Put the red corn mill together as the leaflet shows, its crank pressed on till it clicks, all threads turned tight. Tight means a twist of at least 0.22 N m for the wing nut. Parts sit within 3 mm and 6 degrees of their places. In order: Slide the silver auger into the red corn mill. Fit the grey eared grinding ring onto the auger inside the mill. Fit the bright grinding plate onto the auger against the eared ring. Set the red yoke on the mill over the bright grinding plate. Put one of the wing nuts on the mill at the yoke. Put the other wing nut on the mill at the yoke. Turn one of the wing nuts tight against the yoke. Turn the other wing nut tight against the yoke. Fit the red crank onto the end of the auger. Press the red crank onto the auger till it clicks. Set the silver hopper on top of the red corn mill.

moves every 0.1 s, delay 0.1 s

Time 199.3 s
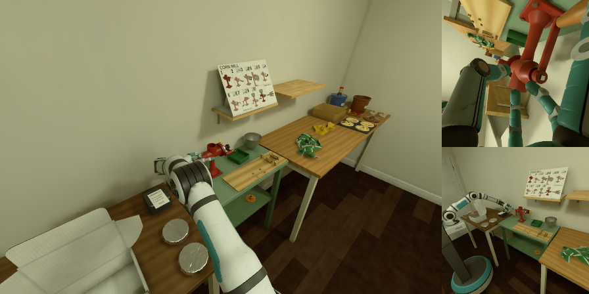C532 R471663465562543566460445573034t500475646i613463629m515520647r485520646l387463629e482591347 E468532

R512494500504508516500
R512494500504508516500
R512495500504508516500
R511494501504508516500
R511494502504509516500
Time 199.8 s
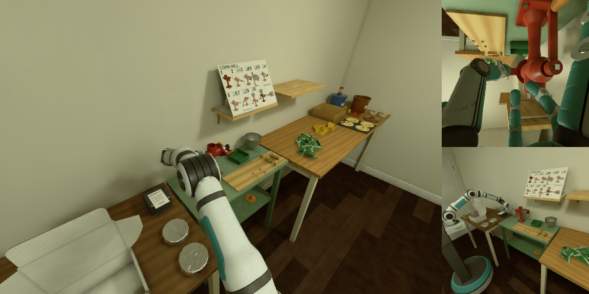C532 R477661465556557561490432573034t500475646i613463629m515520647r485520646l387463629e487583346 E468532

R511494502505509515500
R511495502505509515500
R512495503505509515500
R511495504505509515500
R512495504504509515500
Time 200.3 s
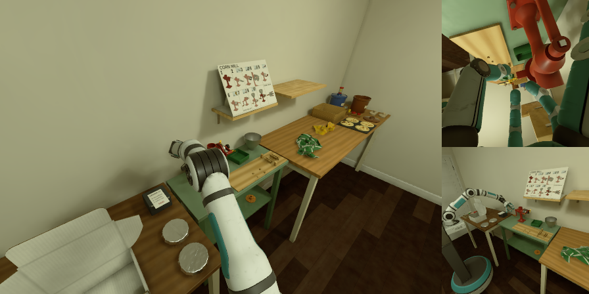C532 R482659467548567557523427565034t500475646i613463629m515520647r485520646l387463629e493579346 E468532

R512494505504509515500
R512495505505509515500
R511495505505509515500
R512495506505510515500
R513496506505510514500
